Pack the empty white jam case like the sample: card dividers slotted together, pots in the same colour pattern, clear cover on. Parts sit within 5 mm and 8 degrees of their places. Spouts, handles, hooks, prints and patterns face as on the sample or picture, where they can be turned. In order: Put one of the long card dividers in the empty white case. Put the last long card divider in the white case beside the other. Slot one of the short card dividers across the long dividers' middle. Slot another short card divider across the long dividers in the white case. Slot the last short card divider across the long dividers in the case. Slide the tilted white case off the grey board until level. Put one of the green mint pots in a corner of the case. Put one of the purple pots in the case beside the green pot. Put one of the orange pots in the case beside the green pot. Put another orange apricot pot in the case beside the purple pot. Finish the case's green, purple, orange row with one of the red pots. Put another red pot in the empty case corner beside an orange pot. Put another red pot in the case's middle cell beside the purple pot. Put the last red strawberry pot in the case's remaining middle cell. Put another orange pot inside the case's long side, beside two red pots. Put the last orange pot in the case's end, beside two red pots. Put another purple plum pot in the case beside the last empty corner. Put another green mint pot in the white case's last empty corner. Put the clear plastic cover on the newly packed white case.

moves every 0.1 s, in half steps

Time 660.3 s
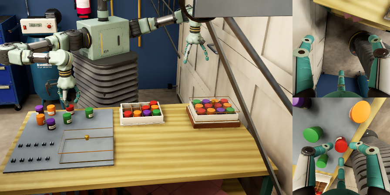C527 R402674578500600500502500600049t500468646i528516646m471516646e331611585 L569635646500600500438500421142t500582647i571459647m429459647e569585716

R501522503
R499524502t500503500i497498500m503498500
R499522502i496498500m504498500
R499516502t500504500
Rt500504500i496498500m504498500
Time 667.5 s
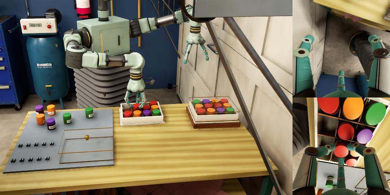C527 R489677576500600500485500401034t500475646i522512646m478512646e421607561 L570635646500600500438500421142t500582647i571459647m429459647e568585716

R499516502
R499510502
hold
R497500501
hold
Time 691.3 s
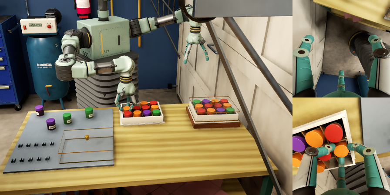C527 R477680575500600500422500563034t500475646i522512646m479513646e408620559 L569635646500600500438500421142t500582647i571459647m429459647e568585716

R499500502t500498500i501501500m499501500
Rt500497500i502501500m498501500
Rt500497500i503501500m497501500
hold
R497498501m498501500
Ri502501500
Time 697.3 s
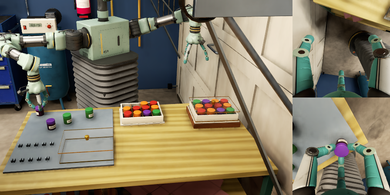C527 R363679575500600500451500587034t500475646i523513646m479512646e310607620 L569635646500600500438500421142t500582647i571459647m429459647e568585716

R499476502
R503454502500502500500
R522424500500510500500
R548408501500522500500e516496460
R584420502500536500500t500509497i488493495m510494496e532508422
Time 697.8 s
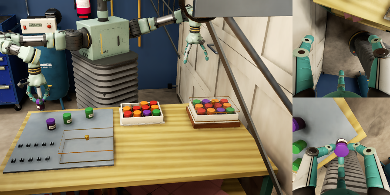C527 R367667575500600500458500591034t500475646i523513647m479512646e311605619 L569634646500600500438500421142t500582647i571459647m429459647e568585716

R614444501500546500500t500510496i487492494m512493495e550518389
R633472502500552500500t500511496i486491494m513492494
R643486501500554500500
R645494505500554500500
R644496507500554500500
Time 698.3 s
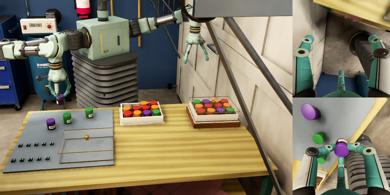C527 R395662574500600500493500600034t500475646i522513646m479512646e325609593 L569635646500600500438500421142t500582647i571459647m429459647e568585716

R644496509500556500500
R643496511501556498500
R645496515499556497500e648508395
R644496517498556499500
R644496519498556499500
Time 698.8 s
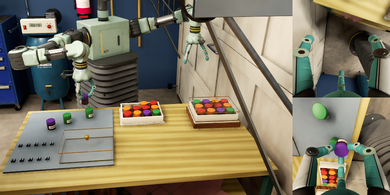C527 R426662576500600500533500594034t500475646i522513646m479512646e353611569 L569635646500600500438500421142t500582647i571459647m429459647e568585716

R643498521500556500500
R643498526501554498500
R642498527501554498500
R640496529498554499500
R641496532498556499500
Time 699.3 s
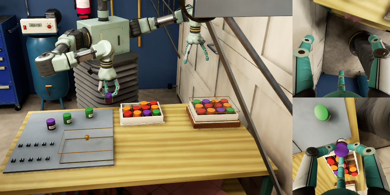C527 R456662581500600500567500574034t500475646i522513646m479512646e388615558 L569635646500600500438500421142t500582647i571459647m429459647e568585716

R640496533498556499500
R639498535501554498500
R631506532501548498500
R616516529498538499500
R580528521498524499500
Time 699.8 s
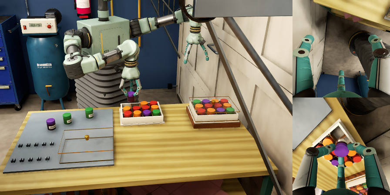C527 R484664588499600500588500547034t500475646i522513646m479512646e418618561 L570635646500600500438500421142t500582647i571459647m429459647e568585716

R543536512
R514528505
hold
hold
hold
hold
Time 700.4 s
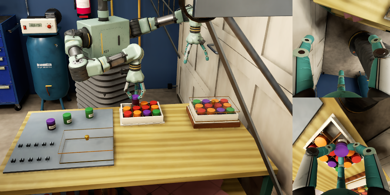C527 R488669588500600500590500544034t500475646i522513646m479512646e424622563 L569635646500600500438500421142t500582647i571459647m429459647e568585716

hold
hold
R496496499
hold
R496496499
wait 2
R497502501
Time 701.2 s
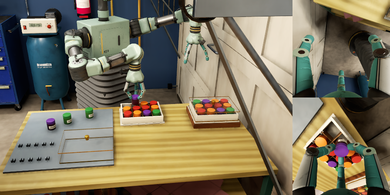C527 R488669588500600500590500544034t500475646i522513646m479512646e423622562 L570635646500600500438500421142t500582647i571459647m429459647e568585716

R496510499
R496520499
R496526499
R497532501
R497536501
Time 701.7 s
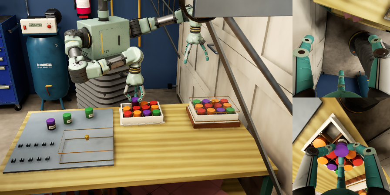C527 R487673588500600500590500544034t500475646i522513646m479512646e423625563 L570635646500600500438500421142t500582647i571459647m429459647e568585716

R497532501
R497524501
R497516501
R499510502
R499504502
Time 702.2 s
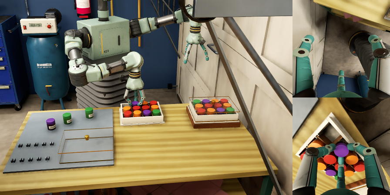C527 R487679588500600500590500544034t500475646i522513646m479512646e422629563 L570635646500600500438500421142t500582647i571459647m429459647e568585716

hold
R497498501
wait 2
R497498501t500506498i493495497m507497497
Rt500501500i499500500m501500500
R497500501t500498500i501501500m499501500
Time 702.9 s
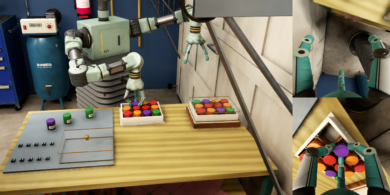C527 R487679588500600500590500544036t500475647i523514647m478513647e422629563 L570635646500600500438500421142t500582647i571459647m429459647e568585716

Rt500497500i502501500m498501500
Rt500496500i503501500m497501500
Ri503501500m497501500
Rt500498500i502501500
Rm498501500
Rt500499500m499501500
hold
R497496501
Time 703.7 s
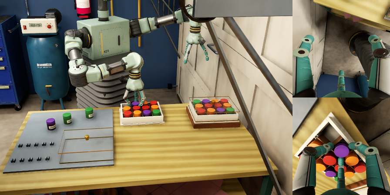C527 R487680588500600500590500544045t500470647i527515647m474515647e422629563 L570635646500600500438500421142t500582647i571459647m429459647e568585716

R497492501
R497482501
R497466501
R481454496t500498500i502501500m498502500
R453448487500498500500
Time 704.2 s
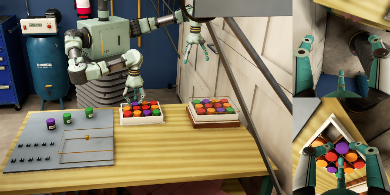C527 R486674588500600500590500544047t500469647i528516647m473516647e422626563 L570635646500600500438500421142t500582647i571459647m429459647e568585716

R421456477500496500500i501501500
R398470468500494500500
R383484465500492500500
R377492464500492500500
R374494464502492501500
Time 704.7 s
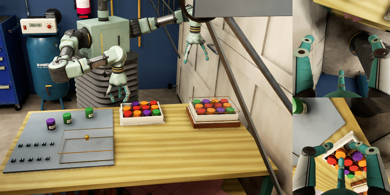C527 R464670581500600500587500548049t500468647i528516647m472517647e401622559 L569635646500600500438500421142t500582647i571459647m429459647e568585716

R374496464502492501500
R374496464502492501500
R377496464500492500500
R383498465500492500500
R391504468499490502500
